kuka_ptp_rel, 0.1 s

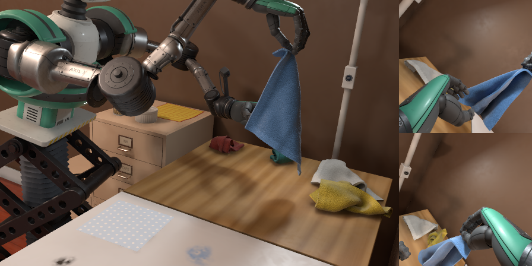R joints 93 14 -40 86 32 -92 31, 661 -43 554, 31 5 -95, 93 17 32, 0, tips 15 49 121, 21 55 125, 4 54 124, -13 51 122, -28 52 110. L joints 85 53 -96 109 133 29 33, 611 31 359, 32 -95 -1, -95 -32 0, 34, tips 15 -22 124, 21 -71 126, 4 -71 125, -12 -72 122, -28 -74 109. Torso joints 165. Base. Camera 694 -1023 670, -22 92 -33, 97 25 7

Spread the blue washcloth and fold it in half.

R: PTP_REL {A1 0.00, A2 -0.01, A3 -0.02, A4 0.09, A5 -0.02, A6 -0.07, A7 0.06}
L: PTP_REL {A1 -2.11, A2 -1.23, A3 3.04, A4 -2.74, A5 -8.76, A6 -4.29, A7 7.63}
L: GRIP(26.4)
L: SET_middle({middle_x 0.0, middle_y 1.6, middle_z 0.0})
